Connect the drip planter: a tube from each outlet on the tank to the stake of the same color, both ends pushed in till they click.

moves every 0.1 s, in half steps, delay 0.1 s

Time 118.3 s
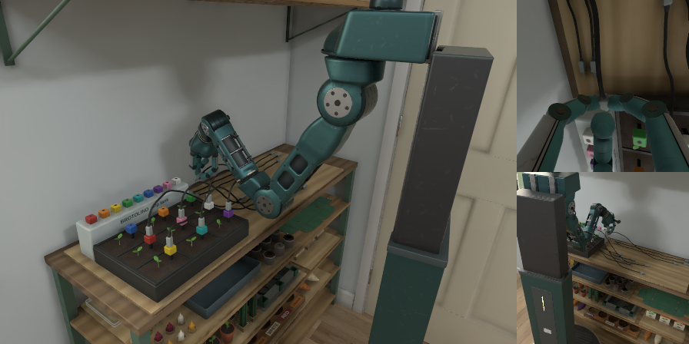C524 R453622520479595523525528407016t500488653i513508650m518489599e512616465

R479474422539532464500
R479496433536528455500
R483512447533522448500
R486520460529516445500
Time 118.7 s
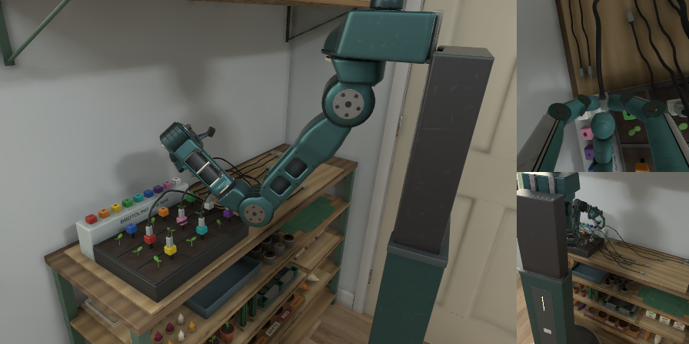C524 R450616505509585552515550415016t500488653i513508650m518489599e501613451

R490524470527510444500
R493524477524506447500
R494522485519504456500
R496516491512504467500
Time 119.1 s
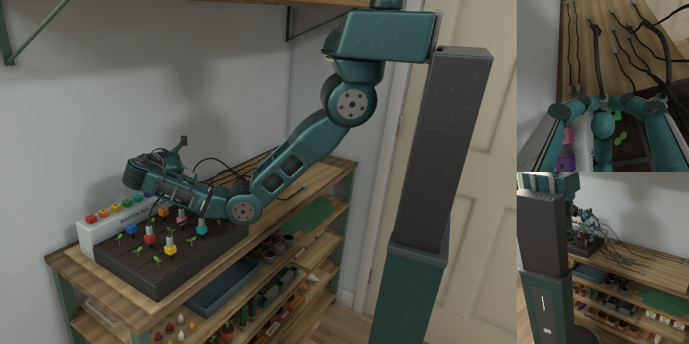C524 R449619498544561565530558425016t500488653i513508650m518489599e493608445

R498510496506502483500
R499504498
hold
hold
